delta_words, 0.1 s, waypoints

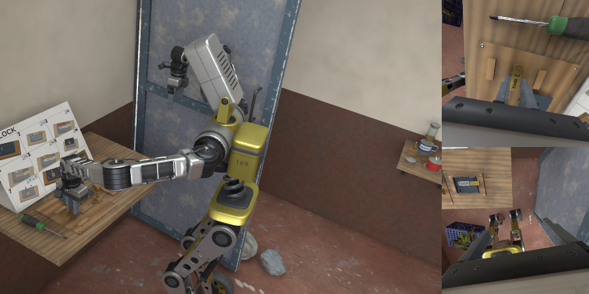R -74 853 1692, 0 100 0, 28 0 96, 110. L -399 1146 1269, 0 100 0, -88 0 47, 21. Base. Camera 2005, 8 53 85, 99 -14 0

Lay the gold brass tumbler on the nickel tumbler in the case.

R right 0 L right 5 up 20 away 74 tipaway 0 close 21 B500500500
